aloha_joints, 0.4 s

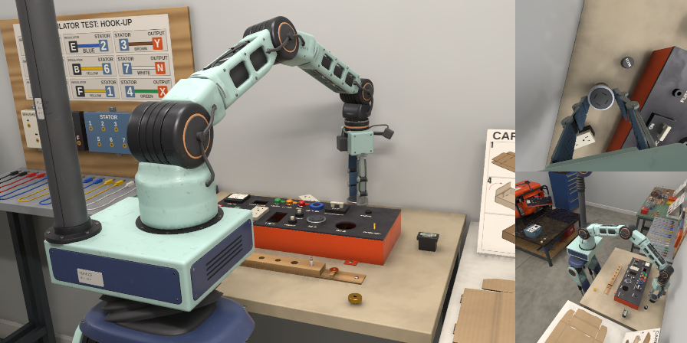R joints 4 66 -15 56 16 60 37, 675 -129 63, 0 0 -100, -83 -56 0, 56. Torso joints 417. Base. Camera -700 -516 560, 86 43 -28, 43 -90 -6
[0.076, 1.146, -0.265, 0.982, 0.284, 1.044, 0.646, 0.41, 0.417, 0.000, 0.000, 0.000]

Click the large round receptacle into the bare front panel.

[0.066, 0.958, -0.276, 1.156, 0.256, 1.063, 0.594, 0.33, 0.417, 0.000, 0.000, 0.000]
